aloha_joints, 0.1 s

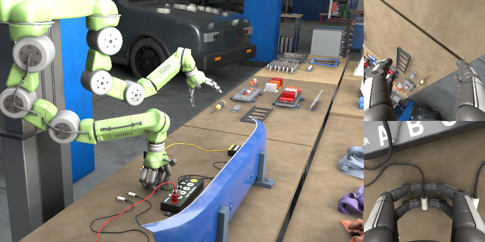R joints -29 -23 68 55 137 123 -91, 421 -9 -1, 1 0 -100, -21 -98 0, 0, tips 19 -8 132, 18 6 132, -18 14 131, -18 -14 131. L joints 60 -14 68 69 146 106 115, 350 664 178, 28 50 -82, -80 -35 -49, 126, tips 18 74 147, 18 -74 147, -18 -74 147, -18 74 147. Torso joints 747. Base. Camera 1043 -1250 705, -37 88 -31, 92 40 2
[1.043, -0.239, 1.179, 1.200, 2.550, 1.854, 2.015, 1.00, 0.018, 0.074, 0.147, 0.018, -0.074, 0.147, -0.018, -0.074, 0.147, -0.018, 0.074, 0.147, -0.507, -0.397, 1.182, 0.953, 2.394, 2.146, -1.596, 0.00, 0.019, -0.008, 0.132, 0.018, 0.006, 0.132, -0.018, 0.014, 0.131, -0.018, -0.014, 0.131, 0.747, 0.000, 0.000, 0.000]

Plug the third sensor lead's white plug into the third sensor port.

[1.043, -0.238, 1.180, 1.200, 2.549, 1.854, 2.015, 1.00, 0.018, 0.074, 0.147, 0.018, -0.074, 0.147, -0.018, -0.074, 0.147, -0.018, 0.074, 0.147, -0.506, -0.394, 1.178, 0.951, 2.397, 2.144, -1.595, 0.00, 0.019, 0.010, 0.116, 0.018, -0.021, 0.108, -0.018, -0.014, 0.110, -0.018, 0.013, 0.110, 0.747, 0.000, 0.000, 0.000]
